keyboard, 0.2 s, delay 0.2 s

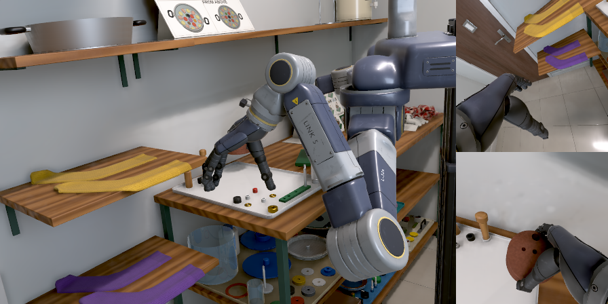R 3 448 1681, -24 96 -17, -62 -2 78, 96, tips 15 -11 122, 21 118 116, 4 118 118, -13 114 117, -29 112 97. L -1 285 774, 0 100 0, 93 0 -36, 96, tips 15 12 123, 21 -106 124, 4 -106 125, -13 -107 122, -28 -104 102. Base. Camera 567, -3 27 96, 100 9 0

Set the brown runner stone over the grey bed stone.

R> d25 r18 w3 q2
